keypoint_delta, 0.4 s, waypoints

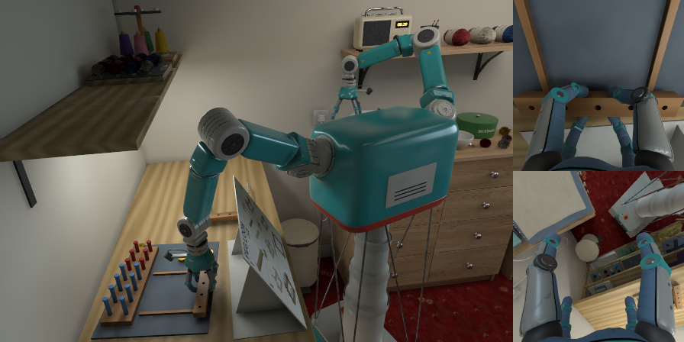R 374 483 1512, 0 100 0, -90 0 -43, 126, tips 0 -73 123, 72 0 123, 0 72 123, -72 0 123. L -194 757 802, 1 100 0, -71 0 70, 44, tips 0 28 123, 28 0 123, 0 -29 123, -29 0 123. Base. Camera 792, -2 44 90, 100 5 0

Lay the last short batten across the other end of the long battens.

R500500500 L496449530513501489487501510t500478489i469500483m500530484r531500483 B500500500
